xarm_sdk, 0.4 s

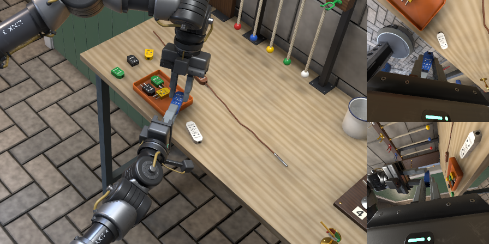R 581 380 118, 27 96 0, 0 0 -100, 12. L 594 430 130, -7 -28 -96, 96 -27 0, 24. Camera 580 -579 1163, 2 66 -75, 100 5 7
right.set_servo_cartesian([581.1, 379.8, 118.1, -90.1, 0.2, -15.5])
right.set_gripper_position(91)
left.set_servo_cartesian([594.3, 429.8, 130.1, 179.9, 16.7, 74.6])
left.set_gripper_position(187)

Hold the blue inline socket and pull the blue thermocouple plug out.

right.set_servo_cartesian([574.5, 353.0, 117.7, -90.1, 0.2, -15.3])
right.set_gripper_position(0)
left.set_servo_cartesian([595.3, 433.0, 130.5, 180.1, 16.1, 75.2])
left.set_gripper_position(2)
